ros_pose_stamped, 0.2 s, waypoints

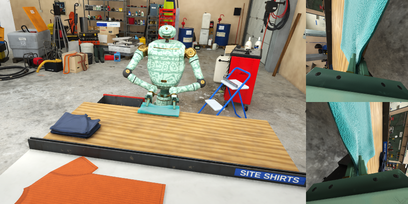R 479 -108 834, 86 -9 -50, 50 1 87, 9. L 481 143 834, 86 13 -50, -50 -1 -87, 8. Base. Camera 2324 222 1697, -91 -14 -40, -16 99 3
right_pose: {position: {x: 0.4795, y: -0.1082, z: 0.8336}, orientation: {x: 0.625, y: 0.599, z: 0.325, w: 0.381}}
right_gripper: {position: 0.0087}
left_pose: {position: {x: 0.4805, y: 0.1429, z: 0.8337}, orientation: {x: -0.635, y: 0.587, z: -0.315, w: 0.391}}
left_gripper: {position: 0.0082}
base: {forward: 0.0000, left: 0.0000, turn_left: 0.000}

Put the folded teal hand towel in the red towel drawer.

right_pose: {position: {x: 0.4800, y: -0.1091, z: 0.8434}, orientation: {x: 0.632, y: 0.601, z: 0.315, w: 0.374}}
right_gripper: {position: 0.0045}
left_pose: {position: {x: 0.4816, y: 0.1430, z: 0.8435}, orientation: {x: -0.639, y: 0.592, z: -0.306, w: 0.383}}
left_gripper: {position: 0.0056}
base: {forward: 0.0003, left: 0.0000, turn_left: 0.000}
